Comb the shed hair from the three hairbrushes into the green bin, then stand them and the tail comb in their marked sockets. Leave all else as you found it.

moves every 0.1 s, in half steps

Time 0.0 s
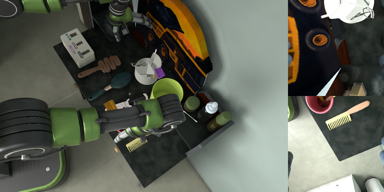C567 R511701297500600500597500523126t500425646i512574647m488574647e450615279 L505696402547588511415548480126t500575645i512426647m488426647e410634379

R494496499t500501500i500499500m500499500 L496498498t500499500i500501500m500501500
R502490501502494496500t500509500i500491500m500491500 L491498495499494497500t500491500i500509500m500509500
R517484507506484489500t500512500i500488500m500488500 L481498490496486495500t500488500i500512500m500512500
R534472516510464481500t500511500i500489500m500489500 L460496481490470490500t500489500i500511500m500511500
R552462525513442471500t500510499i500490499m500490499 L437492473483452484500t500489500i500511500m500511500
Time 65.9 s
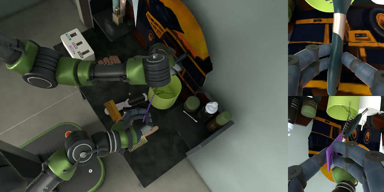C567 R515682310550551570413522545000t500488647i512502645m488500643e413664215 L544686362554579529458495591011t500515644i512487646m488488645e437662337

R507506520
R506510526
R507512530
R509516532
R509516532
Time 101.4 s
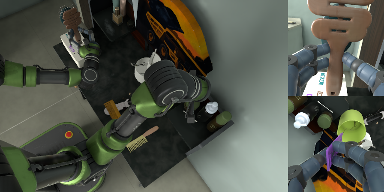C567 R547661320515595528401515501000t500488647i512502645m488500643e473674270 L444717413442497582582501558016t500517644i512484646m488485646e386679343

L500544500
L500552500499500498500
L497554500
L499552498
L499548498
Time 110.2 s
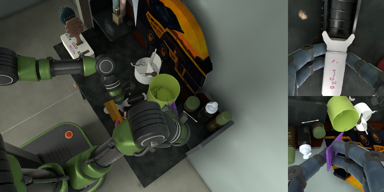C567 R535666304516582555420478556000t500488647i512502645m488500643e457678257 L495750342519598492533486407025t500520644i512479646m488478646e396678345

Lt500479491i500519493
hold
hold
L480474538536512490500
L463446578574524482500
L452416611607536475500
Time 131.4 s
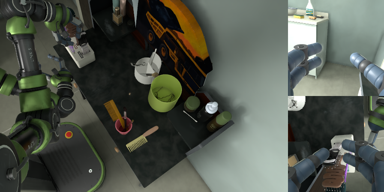C567 R450684382523597505418522447018t500481645i512517647m488517647e439669293 L411729381429501571571498571042t500530645i512471646m488471646e371678346

hold
hold
hold
hold
hold
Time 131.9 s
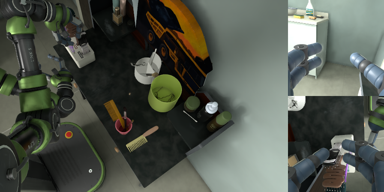C567 R450684382523597504418522447018t500481645i512517647m488517647e439669293 L411729381429501571571498571042t500530645i512471646m488471646e371678346

done
